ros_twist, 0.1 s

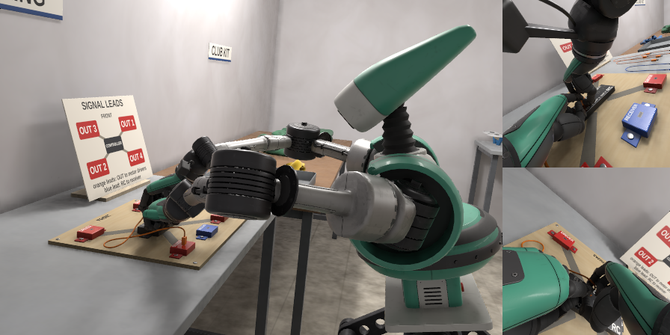R 640 -53 28, 6 2 -100, 100 2 6, 0, tips 17 38 106, 18 56 110, 7 45 62, -10 43 56, -22 42 51. L 584 -10 20, 10 -44 -89, -83 45 -32, 0, tips 26 -84 88, 25 -123 116, 6 -44 74, -10 -40 66, -21 -39 59. Base. Camera 123 1084 419, 24 -95 -19, -96 -26 8

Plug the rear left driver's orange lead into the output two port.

right_twist: {linear: {x: 0.000, y: 0.000, z: 0.000}, angular: {x: 0.00, y: 0.00, z: 0.00}}
right_gripper: {position: 0.000}
right_thumb: {thumb_x: 0.001, thumb_y: -0.011, thumb_z: 0.001}
right_index: {index_x: 0.000, index_y: 0.000, index_z: 0.000}
right_middle: {middle_x: 0.000, middle_y: 0.000, middle_z: 0.000}
right_ring: {ring_x: 0.000, ring_y: 0.000, ring_z: 0.000}
right_little: {little_x: 0.000, little_y: 0.000, little_z: 0.000}
left_twist: {linear: {x: 0.000, y: 0.000, z: 0.000}, angular: {x: 0.00, y: 0.00, z: 0.00}}
left_gripper: {position: 0.000}
left_thumb: {thumb_x: 0.000, thumb_y: 0.000, thumb_z: 0.000}
left_index: {index_x: 0.000, index_y: 0.000, index_z: 0.000}
left_middle: {middle_x: 0.000, middle_y: 0.000, middle_z: 0.000}
left_ring: {ring_x: 0.000, ring_y: 0.000, ring_z: 0.000}
left_little: {little_x: 0.000, little_y: 0.000, little_z: 0.000}
cmd_vel: {linear: {x: 0.000, y: 0.000}, angular: {z: 0.00}}
